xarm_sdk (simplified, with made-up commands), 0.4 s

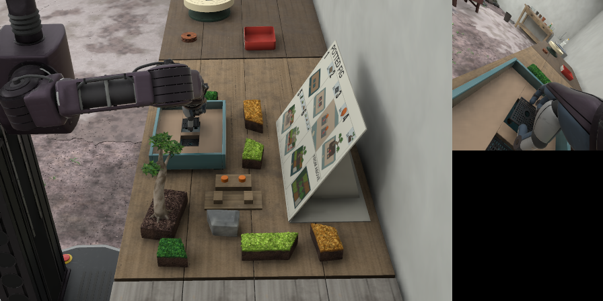R 390 152 39, 0 0 -100, 0 100 0, 27, tips 13 14 90, 13 68 92, 5 37 54, -9 35 48, -18 35 43. Base. Camera 496 -1222 957, 0 80 -59, 100 -1 -2
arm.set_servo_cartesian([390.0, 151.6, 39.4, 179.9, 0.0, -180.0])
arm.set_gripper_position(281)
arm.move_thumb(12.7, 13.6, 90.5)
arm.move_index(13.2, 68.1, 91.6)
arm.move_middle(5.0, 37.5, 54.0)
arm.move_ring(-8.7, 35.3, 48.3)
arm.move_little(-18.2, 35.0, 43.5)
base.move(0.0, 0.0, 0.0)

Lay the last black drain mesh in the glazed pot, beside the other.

arm.set_servo_cartesian([390.1, 149.1, 32.5, 179.9, -0.1, -179.4])
arm.set_gripper_position(119)
arm.move_thumb(13.1, 18.0, 90.4)
arm.move_index(13.2, 63.7, 90.8)
arm.move_middle(5.0, 37.5, 53.9)
arm.move_ring(-8.9, 35.4, 48.2)
arm.move_little(-17.9, 35.0, 43.3)
